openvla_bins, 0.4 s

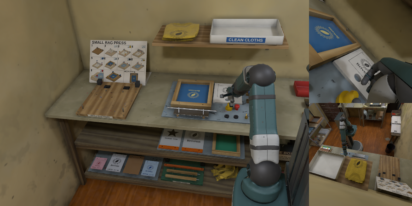R 433 -3 1614, 8 73 68, 5 -68 73, 19, tips 17 23 107, 17 71 108, 6 43 74. Base. Camera 1004, -7 -82 -57

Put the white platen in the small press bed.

129 138 135 128 129 128 51 128 128 128 128 128 128 128 128 128 128 128 128
